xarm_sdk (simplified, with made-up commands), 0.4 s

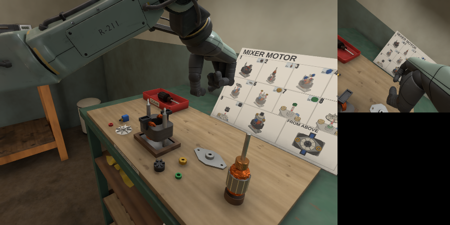R 759 64 182, 7 2 -100, 93 36 7, 6, tips 23 38 129, 24 74 130, 8 52 89, -14 49 80. Camera 524 -346 350, 27 86 -43, 96 -29 2
arm.set_servo_cartesian([759.4, 63.7, 182.3, 175.8, 0.2, 111.2])
arm.set_gripper_position(47)
arm.move_thumb(22.7, 37.9, 129.1)
arm.move_index(24.2, 74.3, 130.1)
arm.move_middle(8.0, 52.5, 89.2)
arm.move_ring(-13.6, 48.7, 79.6)

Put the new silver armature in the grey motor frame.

arm.set_servo_cartesian([753.7, -34.5, 194.5, 176.2, 0.2, 111.2])
arm.set_gripper_position(44)
arm.move_index(24.2, 74.2, 130.1)
arm.move_middle(8.0, 52.3, 89.3)
arm.move_ring(-13.6, 48.7, 79.3)
